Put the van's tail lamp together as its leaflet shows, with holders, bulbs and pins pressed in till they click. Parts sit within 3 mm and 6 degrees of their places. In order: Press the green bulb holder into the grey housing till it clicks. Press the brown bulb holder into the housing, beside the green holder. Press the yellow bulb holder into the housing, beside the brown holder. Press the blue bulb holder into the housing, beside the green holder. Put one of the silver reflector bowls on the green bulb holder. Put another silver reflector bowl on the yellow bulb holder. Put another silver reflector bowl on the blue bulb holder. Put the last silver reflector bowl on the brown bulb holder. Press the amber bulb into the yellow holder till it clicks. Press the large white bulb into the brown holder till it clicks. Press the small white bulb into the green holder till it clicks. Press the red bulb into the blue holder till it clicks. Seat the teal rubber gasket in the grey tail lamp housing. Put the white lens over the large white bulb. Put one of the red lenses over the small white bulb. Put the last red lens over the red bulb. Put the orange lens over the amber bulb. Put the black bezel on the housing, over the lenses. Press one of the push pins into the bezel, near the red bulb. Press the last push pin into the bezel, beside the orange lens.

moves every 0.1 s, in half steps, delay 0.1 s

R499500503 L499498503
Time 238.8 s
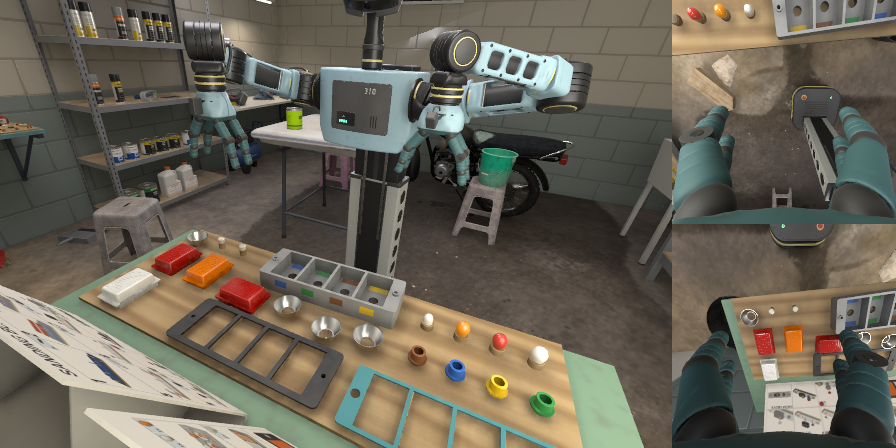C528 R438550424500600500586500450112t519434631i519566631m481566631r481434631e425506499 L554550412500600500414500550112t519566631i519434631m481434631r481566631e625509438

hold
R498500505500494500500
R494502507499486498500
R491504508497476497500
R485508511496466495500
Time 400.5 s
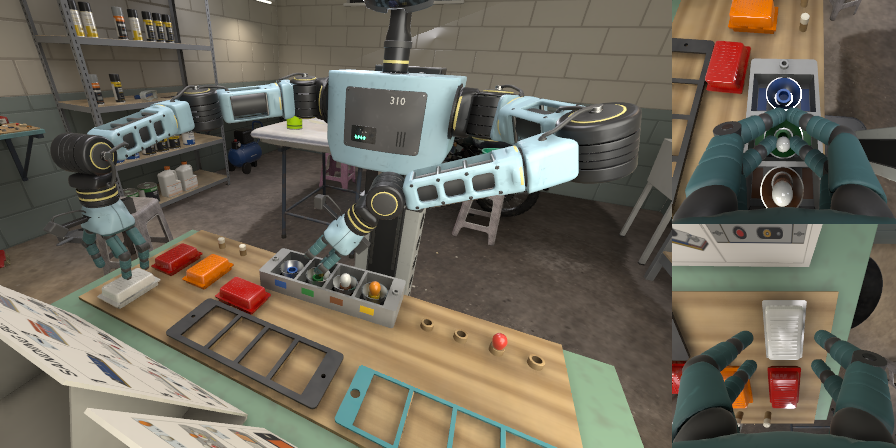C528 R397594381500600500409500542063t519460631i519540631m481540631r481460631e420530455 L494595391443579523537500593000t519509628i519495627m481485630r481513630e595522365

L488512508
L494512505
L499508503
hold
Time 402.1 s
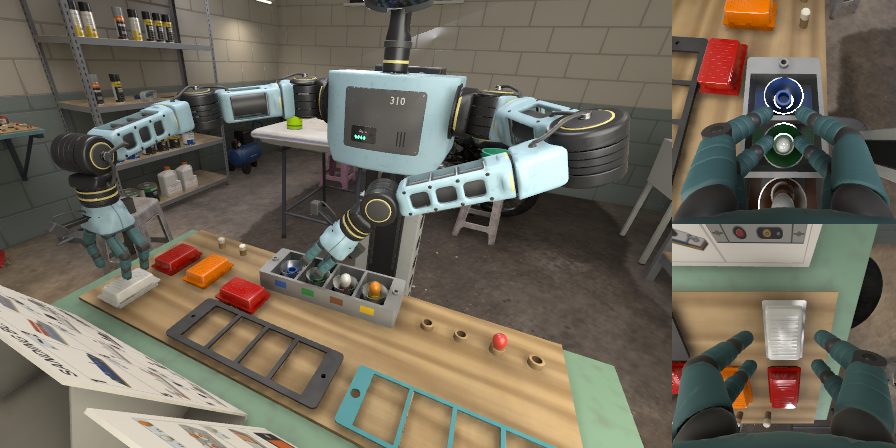C528 R397594381500600500409500542063t519460631i519540631m481540631r481460631e420530455 L492598392443579523537500593022t519519631i519481631m481481631r481519631e592524365

hold
L503488501
L503476501
L501468502
L501472502t500495500i500504500m500505500r500496500
L504478500
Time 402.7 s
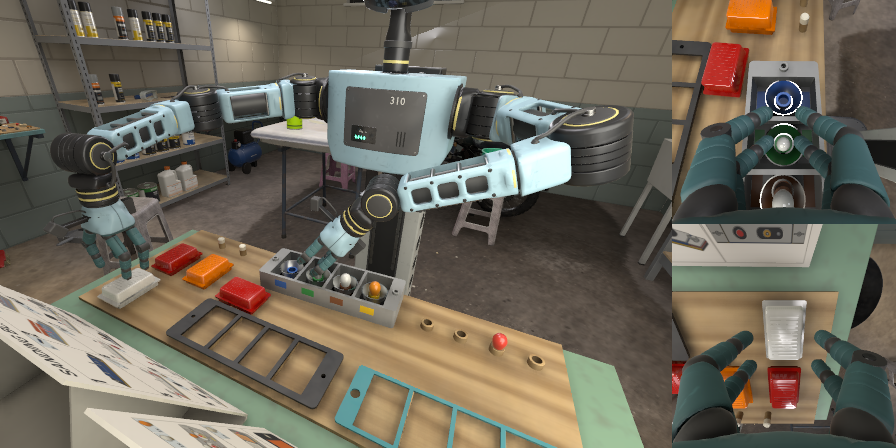C528 R397594381500600500409500542063t519460631i519540631m481540631r481460631e420530455 L492596392443579523537500593023t519519631i519481631m481481631r481519631e593523365

L506486499t500494500i500504500m500505500r500496500
L506492499t500494500i500504500m500505500r500496500
L504494500t500494500i500504500m500505500r500496500
Lt500494500i500504500m500505500r500496500
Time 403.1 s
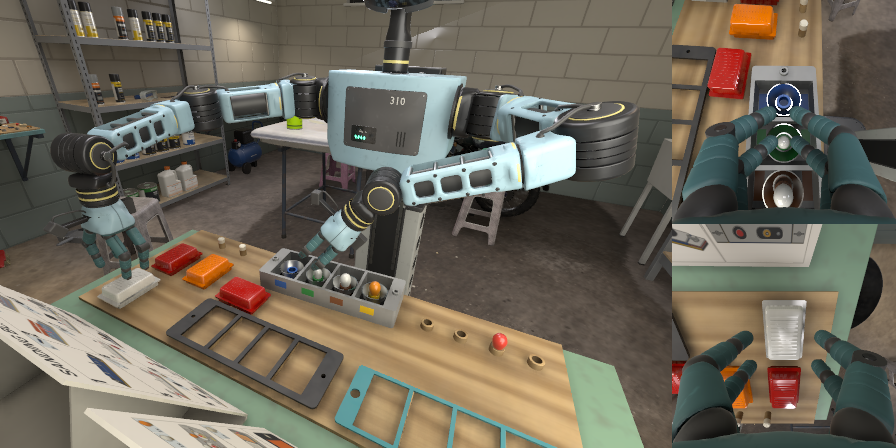C528 R397594381500600500409500542063t519460631i519540631m481540631r481460631e420530455 L493593391443579523537500593011t519512631i519485631m481486631r481515631e594522365

Lt500494500i500504500m500505500r500496500
Li500504500m500505500r500496500
L503502501i500504500m500505500r500496500
Li500504500m500504500r500496500
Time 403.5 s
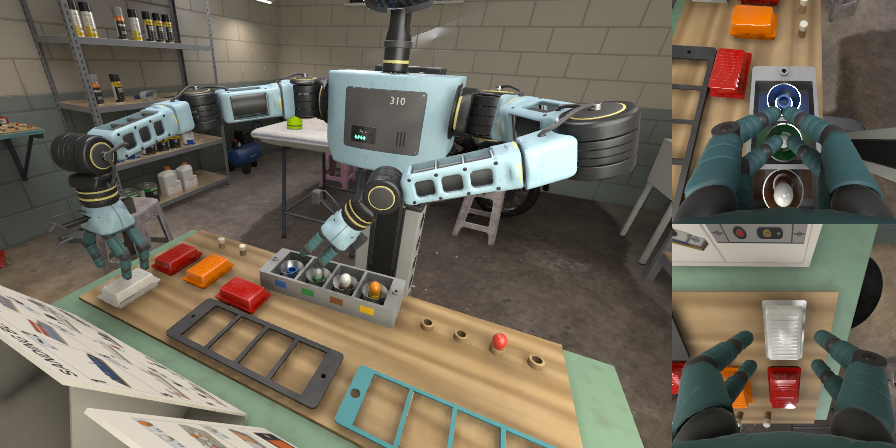C528 R397594381500600500409500542063t519460631i519540631m481540631r481460631e420530455 L493592391443579523537500593000t519505631i519490631m481492631r481510631e594522365

L503506501i500505500r500496500
L501508502i500503500m500501500r500497500
L501512502t500495498i500505498m500506498r500495498
L502516504t500495498
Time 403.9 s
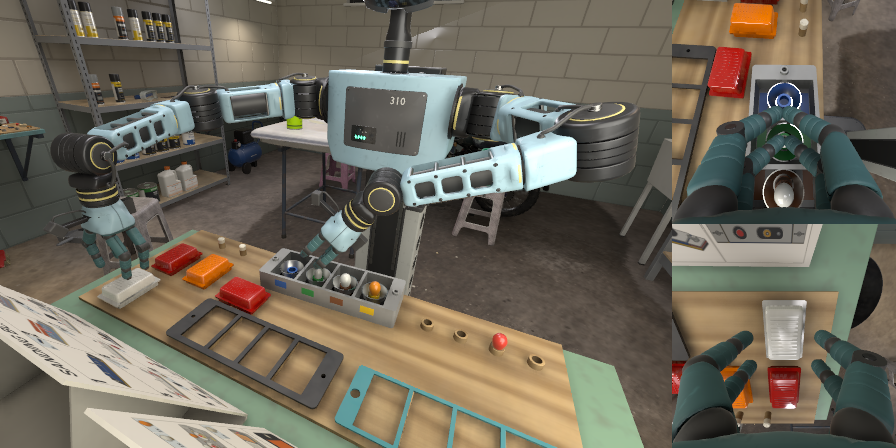C528 R397594381500600500409500542063t519460631i519540631m481540631r481460631e420530455 L493593391443579523537500593000t519505632i519492632m481494632r481508631e594522365

L504518503t500496498m500506497
L503520501
L503520501t500495498i500505498m500506497
L504518503
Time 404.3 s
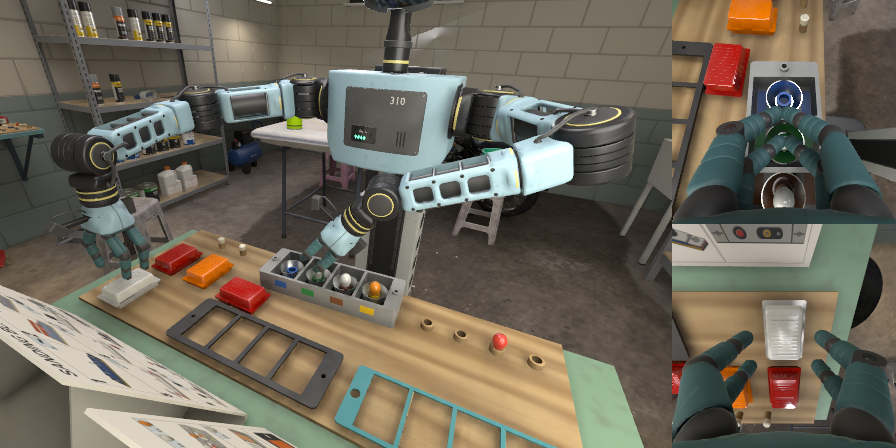C528 R397594381500600500409500542063t519460631i519540631m481540631r481460631e420530455 L493596391443579523538500593000t519504631i519492631m481495631r481507631e594523365

L505518502r500495498
Lt500496499
Lt500497498
hold
Li500504497
L505510502
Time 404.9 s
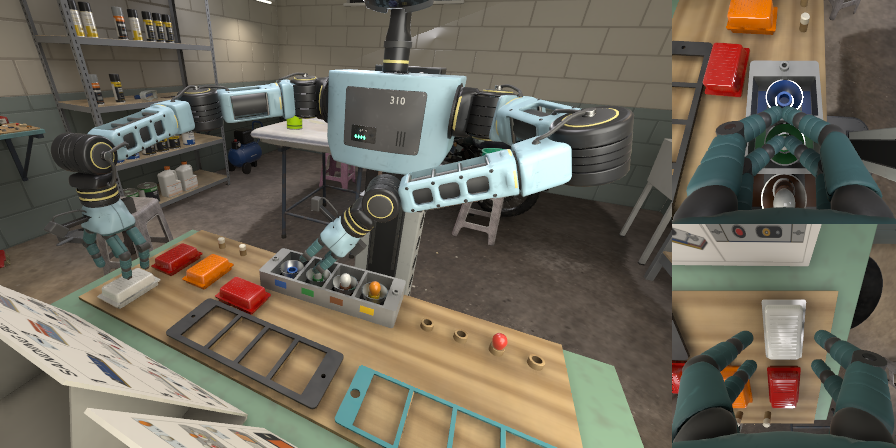C528 R397594382500600500409500542063t519460631i519540631m481540631r481460631e420530454 L492596391443579523538501593000t519504631i519492631m481494631r481508631e594524365

L505504502i500504498e497496499
L505490502t500499500i500502499m500504499r500497499
L505474502t500509501i500494500m500495500r500505500
L523460492500498500500t500517500i500486500m500485500r500514500
L551448478500494500500t500520500i500484500m500482500r500516500
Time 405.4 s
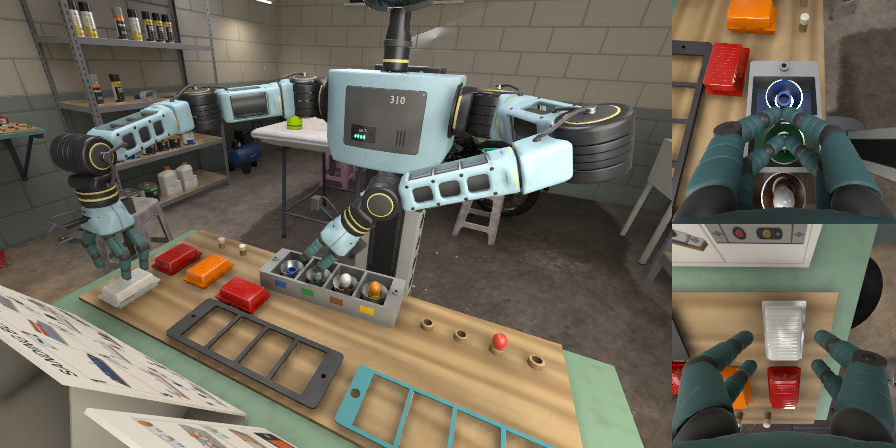C528 R397595381500600500409500542063t519460631i519540631m481540631r481460631e420530454 L493595391443579523537500593000t519506631i519490631m481494631r481508631e594522365

L584454462501490502500
L609472450501488502500i500494500
L624488443500486500500t500502500
L629498441500484500500
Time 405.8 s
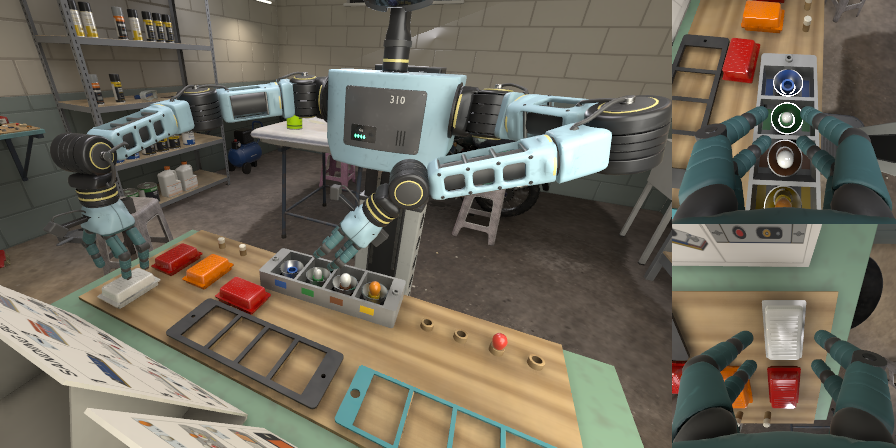C528 R397594382500600500409500542063t519460631i519540631m481540631r481460631e420530455 L504588386442579520533500594034t519525631i519475631m481477631r481523631e609520368

L631500440500484500500t500499500i500501500
L631500440501484497500
L630500438501486497500
L628502439501486497500
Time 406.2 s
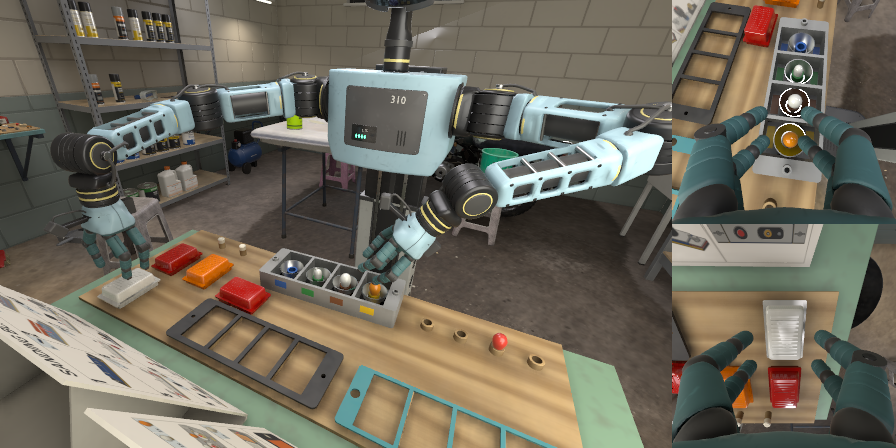C528 R397594381500600500409500542063t519460631i519540631m481540631r481460631e420530454 L525587375440578515524500597034t519525631i519475631m481476631r481524631e631523380

L628502439500484500500
L630502438500484500500
L631500440499484498500e552518586
L631500440499484498500e540520580
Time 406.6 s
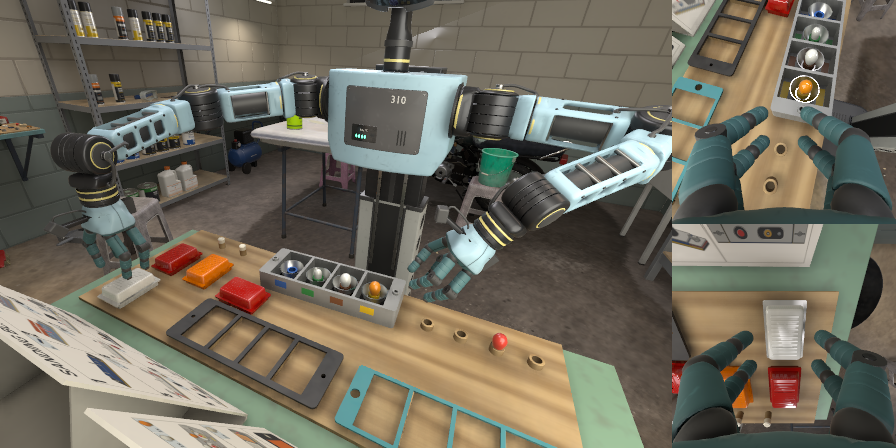C528 R397594381500600500409500542063t519460631i519540631m481540631r481460631e420530454 L544587366439578510516500599033t519525631i519476631m481476631r481524631e646525395

L626502443499484498500e532518567
L614502446502486499500e522512551
L591510459502488499500e511512532
L560518472e503508512
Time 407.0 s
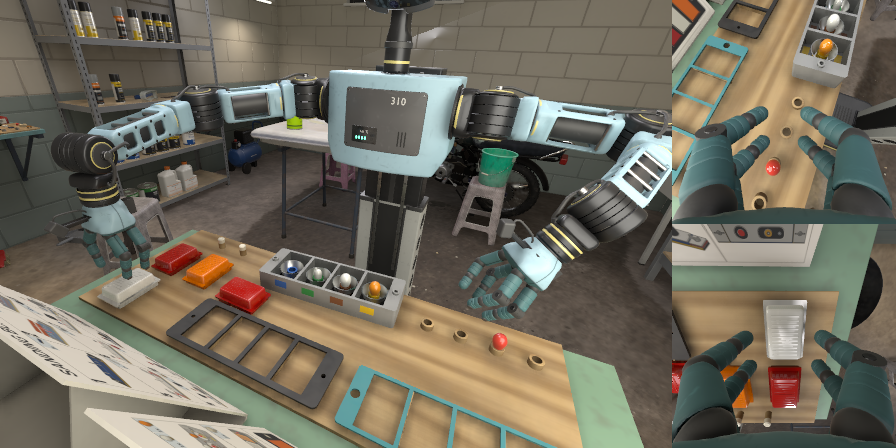C528 R397594381500600500409500542063t519460631i519540631m481540631r481460631e420530454 L567588354438578504506500600033t519525631i519476631m481476631r481524631e652528408

L533520486e501502502
hold
hold
L501500502
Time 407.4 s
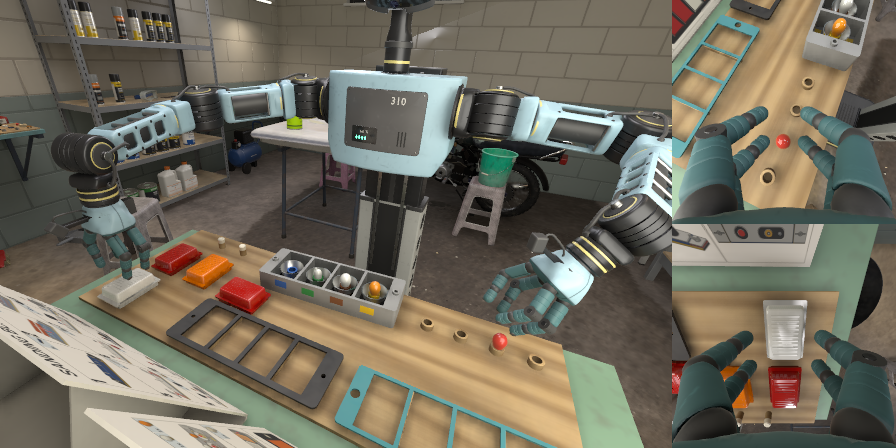C528 R397594381500600500409500542063t519460631i519540631m481540631r481460631e420530454 L575590350438578502503500600033t519525631i519476631m481476631r481524631e653529410

hold
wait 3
L497498504
hold
hold
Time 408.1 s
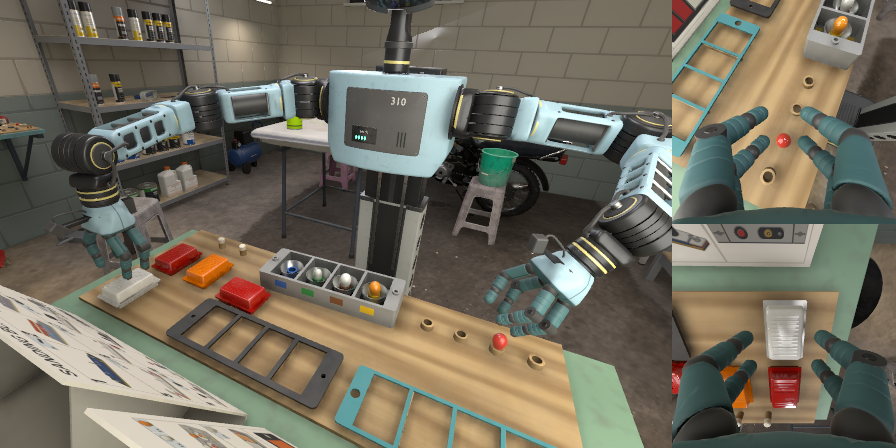C528 R397594381500600500409500542063t519460631i519540631m481540631r481460631e420530454 L575591350438579502503500600033t519525631i519476631m481476631r481524631e653529410

hold
hold
L500514500
L500532500
L498548501
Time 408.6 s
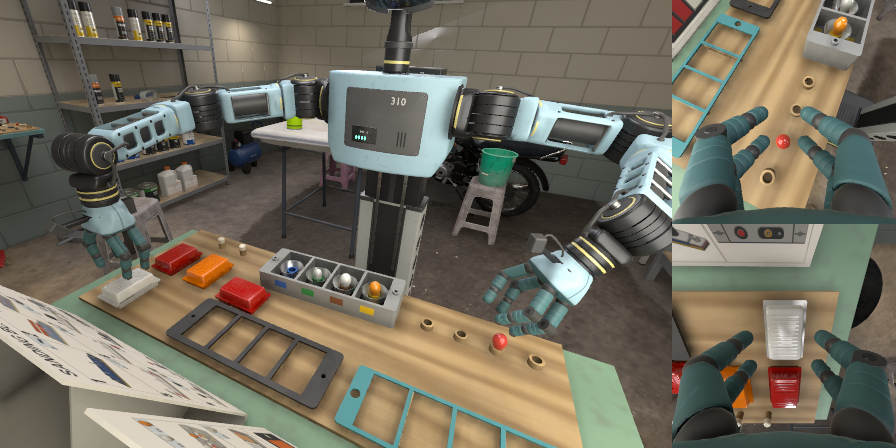C528 R397594381500600500409500542063t519460631i519540631m481540631r481460631e420530454 L575591350438579502503500600033t519525631i519476631m481476631r481524631e653529410

L499554503
L501546502
L501534502
L501520502
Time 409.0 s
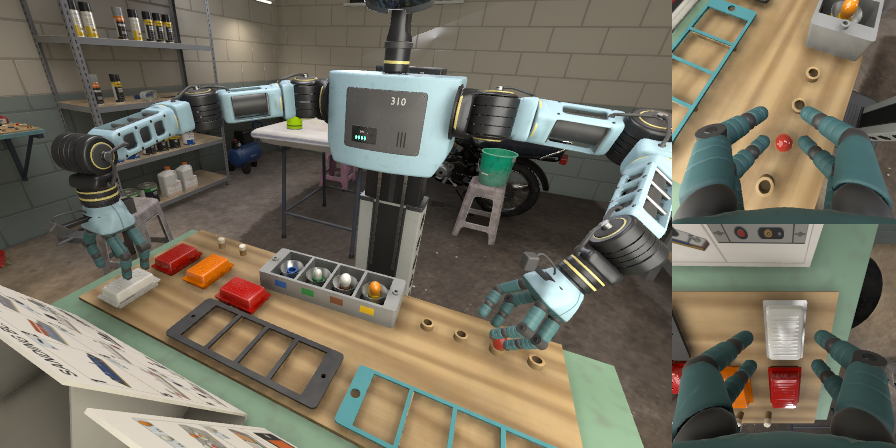C528 R397594381500600500409500542063t519460631i519540631m481540631r481460631e420530454 L575599350438578502503499600033t519525631i519476631m481476631r481524631e652528407

hold
hold
Lt500495500i500504500m500505500r500496500
hold
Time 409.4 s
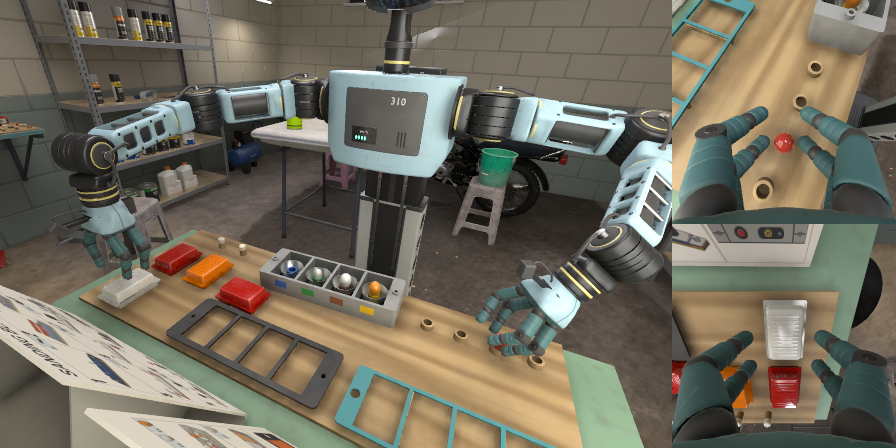C528 R397594381500600500409500542063t519460631i519540631m481540631r481460631e420530454 L575602350438579502503500600033t519525631i519476631m481476631r481524631e651528406

Lt500495500i500504500m500505500r500496500
Lt500496500i500504500m500504500r500496500
Lt500497499m500504499
Lt500494498i500508498m500508497r500492498
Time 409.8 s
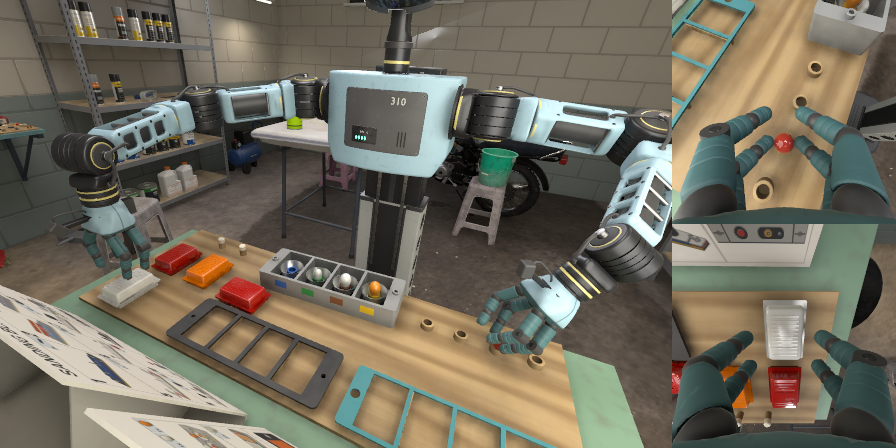C528 R397594381500600500409500542063t519460631i519540631m481540631r481460631e420530454 L575602350438579502503500600022t519519631i519480631m481481631r481520631e651528406

Lt500493497i500511496m500513495r500488496
Lm500511496r500489496
Lt500504502i500496502m500499501r500499501
hold
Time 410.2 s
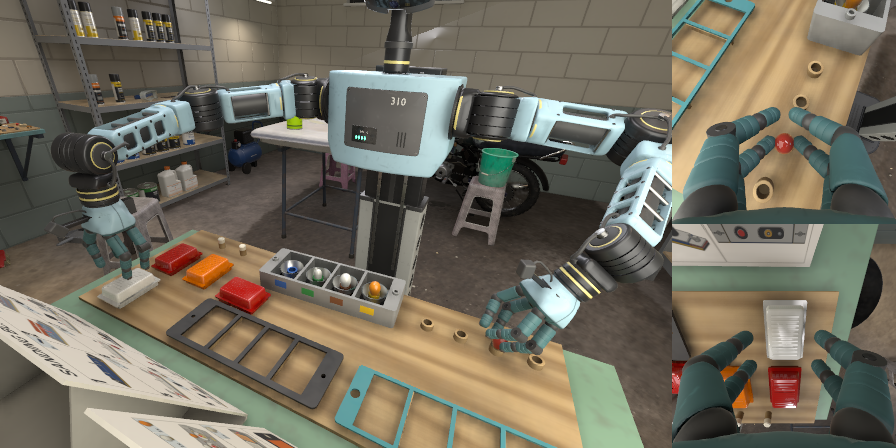C528 R397594381500600500409500542063t519460631i519540631m481540631r481460631e420530454 L575602350438579502503500600006t519512628i519490628m481483630r481518631e651528406

hold
Lr500498500
Lm500501500r500497499
Lm500502500
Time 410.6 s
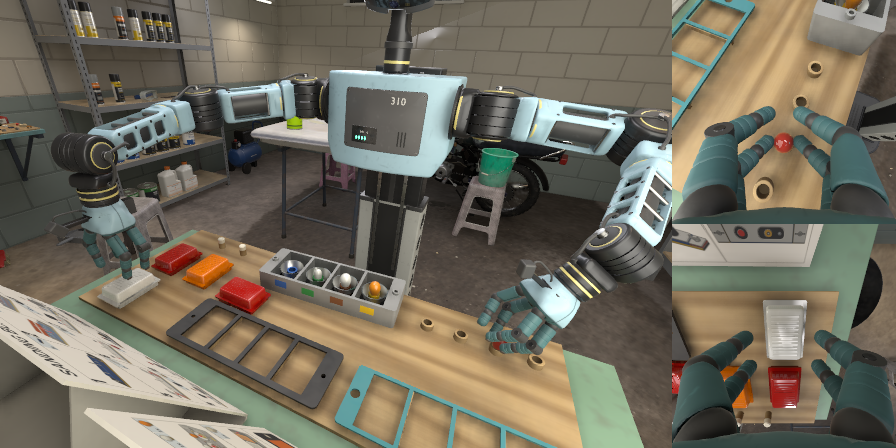C528 R397594381500600500409500542063t519460631i519540631m481540631r481460631e420530454 L575602350438579502503500600018t519517631i519483631m481481631r481519632e651528406

L501492502
L501470502
L497442504
L492408506m500503499r500497499
